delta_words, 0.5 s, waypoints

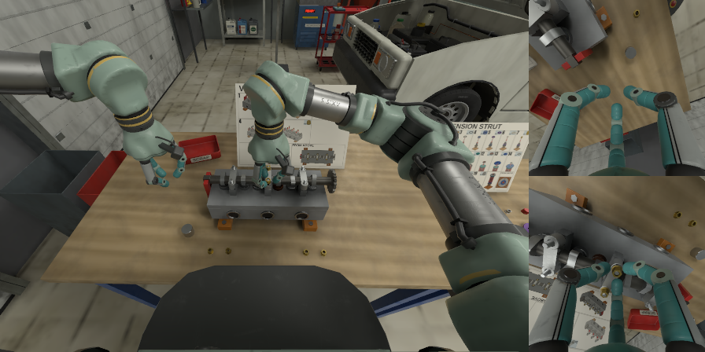R 11 400 350, 0 100 0, -99 0 10, 21, tips 0 -19 147, 16 9 147, -16 10 146. L -240 366 329, 0 100 0, -1 0 -100, 23, tips 0 20 147, 17 -10 147, -17 -10 147. Base. Head 0 48. Camera 1417, 0 75 67, 100 0 0

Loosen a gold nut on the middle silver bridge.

R left 1 ccw 4 close 21t500509500i492495500m507496500 L left 1 down 1 tipaway 0 open 1t500501500i500500500m500500500 B500500500 E500499
